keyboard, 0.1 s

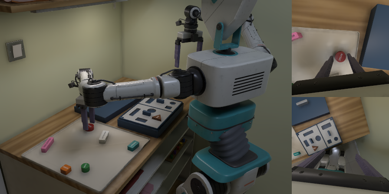R 228 429 1347, 0 100 0, 86 0 52, 128. L -267 689 1140, 0 100 0, 28 0 96, 60. Base. Camera 1523, 1 42 91, 100 -2 0

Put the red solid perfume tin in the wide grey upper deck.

L> f2
